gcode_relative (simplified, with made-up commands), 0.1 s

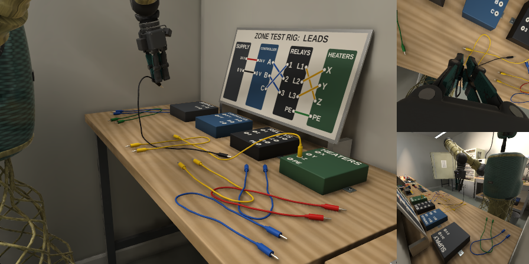R 574 -75 1069, 19 4 -98, 16 -99 0, 11. Base. Camera 194 -1133 1230, 42 86 -30, 90 -44 0

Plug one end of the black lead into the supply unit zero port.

G91 G1 X4.8 Y17.4 Z2.1 A-0.9 B2.9 C5.3 S0.0
